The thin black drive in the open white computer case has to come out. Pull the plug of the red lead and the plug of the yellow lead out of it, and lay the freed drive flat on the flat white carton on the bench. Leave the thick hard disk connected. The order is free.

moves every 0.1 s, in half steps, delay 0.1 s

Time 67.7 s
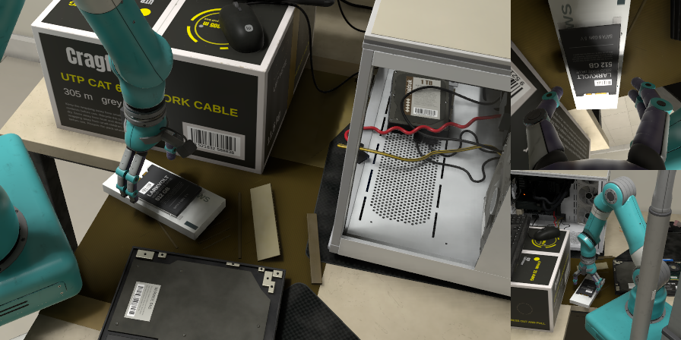C547 R463695437497600501446500416090t500447622i510552623m490552623e437581414

R529430475500492500500
R538430467499488502500
R545430459499486502500
R549430457500486500500
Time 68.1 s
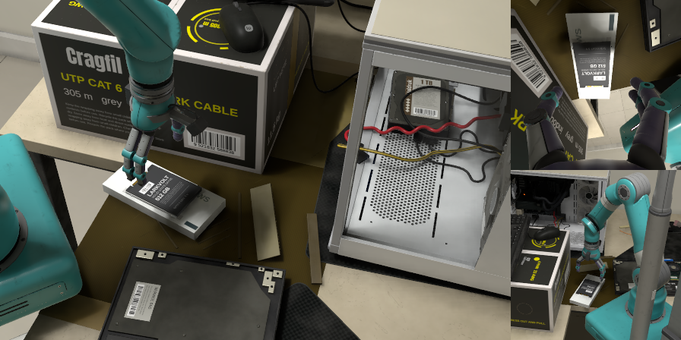C547 R469681431497600501451500413090t500447622i510552623m490552623e432576405

R549432457498486499500
R546432458498486499500
R545436459497488501500
R535450468499490502500
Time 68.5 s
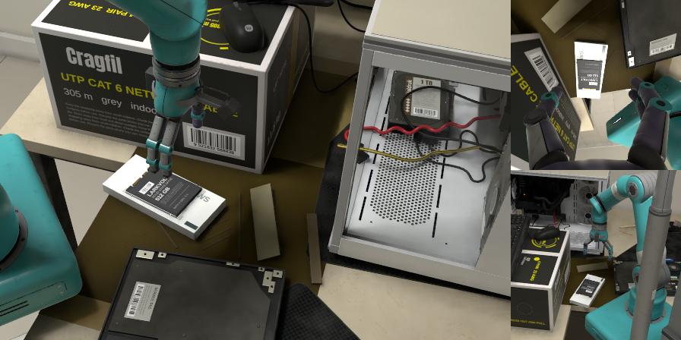C547 R478668423497600501459500409090t500447622i510552623m490552623e429575401

R525466478500494500500
R513482489498496499500
R505494496
hold
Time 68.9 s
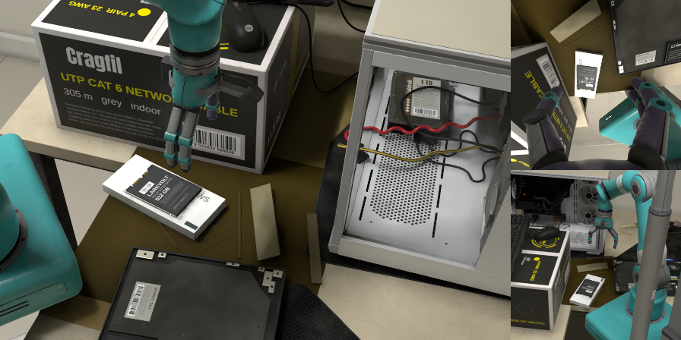C547 R484660418497600501464499407090t500447622i510552623m490552623e429575399

hold
hold
hold
hold
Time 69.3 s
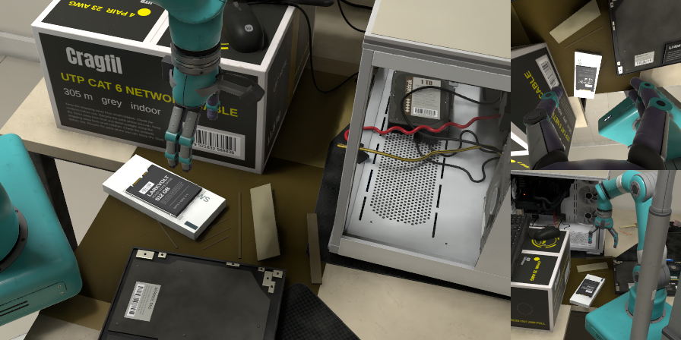C547 R484660418497600500464499407090t500447622i510552623m490552623e429575399

hold
hold
hold
hold
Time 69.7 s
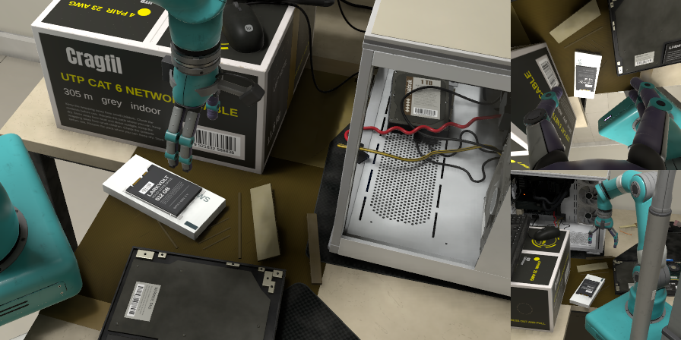C547 R484660418497600500464499407090t500447622i510552623m490552623e429575399

done
